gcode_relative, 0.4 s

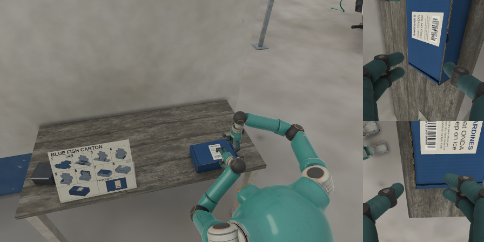R 489 -194 174, 1 -1 -100, 97 -24 1, 54, tips 0 -36 146, 12 35 147, -12 35 147. L 452 -76 187, 73 -19 -66, -64 17 -75, 54, tips 0 37 145, 12 -35 147, -12 -35 147. Base. Camera -149 521 1236, 63 -36 -69, -48 -88 2

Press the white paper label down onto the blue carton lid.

T1 G91 G1 X-63.5 Y-45.0 Z8.1 A0.0 B0.0 C0.0 S55.0
T2 G91 G1 X-17.5 Y3.6 Z12.7 A0.0 B0.0 C0.0 S55.9
